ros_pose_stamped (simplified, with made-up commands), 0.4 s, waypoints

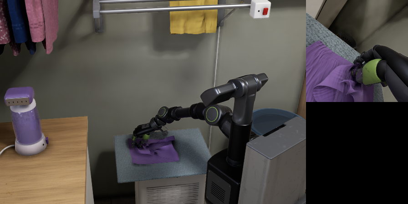R 665 -30 46, 9 10 -99, 64 76 14, 6, tips 19 49 109, 25 80 114, 7 62 114, -12 46 60, -25 45 55. Camera -578 814 1149, 70 -52 -50, -60 -80 -1
pose: {position: {x: 0.6650, y: -0.0298, z: 0.0461}, orientation: {x: 0.341, y: 0.938, z: 0.063, w: 0.026}}
gripper: {position: 0.0057}
thumb: {thumb_x: 0.0192, thumb_y: 0.0489, thumb_z: 0.1094}
index: {index_x: 0.0254, index_y: 0.0798, index_z: 0.1137}
middle: {middle_x: 0.0072, middle_y: 0.0619, middle_z: 0.1138}
ring: {ring_x: -0.0118, ring_y: 0.0463, ring_z: 0.0605}
little: {little_x: -0.0254, little_y: 0.0445, little_z: 0.0552}

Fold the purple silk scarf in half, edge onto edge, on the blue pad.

pose: {position: {x: 0.6670, y: -0.0284, z: 0.0504}, orientation: {x: 0.341, y: 0.938, z: 0.063, w: 0.026}}
gripper: {position: 0.0452}
thumb: {thumb_x: 0.0164, thumb_y: 0.0197, thumb_z: 0.1135}
index: {index_x: 0.0257, index_y: 0.0796, index_z: 0.1133}
middle: {middle_x: 0.0067, middle_y: 0.0806, middle_z: 0.1148}
ring: {ring_x: -0.0118, ring_y: 0.0463, ring_z: 0.0635}
little: {little_x: -0.0254, little_y: 0.0435, little_z: 0.0582}
